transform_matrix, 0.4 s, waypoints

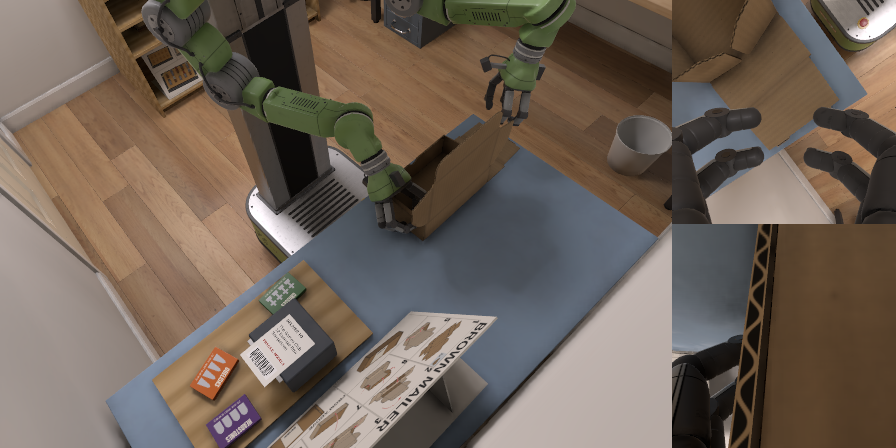R 559 -105 23, 74 -4 -67, 0 100 -7, 5, tips 18 -8 128, 18 13 126, -18 12 129, -18 -10 129. L 514 221 79, 0 -30 -95, -75 63 -20, 39, tips 18 30 135, 18 -25 130, -18 -24 130, -18 25 130. Base. Camera 903 -532 939, -44 29 -85, 67 74 -9
right matrix: -0.670 -0.001 0.742 0.559 -0.051 0.998 -0.045 -0.105 -0.741 -0.068 -0.668 0.023; gripper: 0.005; thumb: 0.018 -0.008 0.128; index: 0.018 0.013 0.126; middle: -0.018 0.012 0.129; ring: -0.018 -0.010 0.129
left matrix: -0.664 -0.748 0.000 0.514 -0.713 0.634 -0.299 0.221 0.224 -0.199 -0.954 0.079; gripper: 0.039; thumb: 0.018 0.030 0.135; index: 0.018 -0.025 0.130; middle: -0.018 -0.024 0.130; ring: -0.018 0.025 0.130
base: 0.000 0.000 0.000

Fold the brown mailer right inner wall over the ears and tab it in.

right matrix: -0.652 -0.006 0.758 0.558 -0.066 0.997 -0.049 -0.122 -0.755 -0.082 -0.650 0.013; gripper: 0.000; thumb: 0.018 0.001 0.121; index: 0.018 0.001 0.120; middle: -0.018 -0.006 0.117; ring: -0.018 0.009 0.116
left matrix: -0.856 -0.518 -0.002 0.515 -0.501 0.829 -0.248 0.214 0.130 -0.211 -0.969 0.076; thumb: 0.018 0.029 0.131; index: 0.018 -0.026 0.131; middle: -0.018 -0.025 0.131; ring: -0.018 0.026 0.131
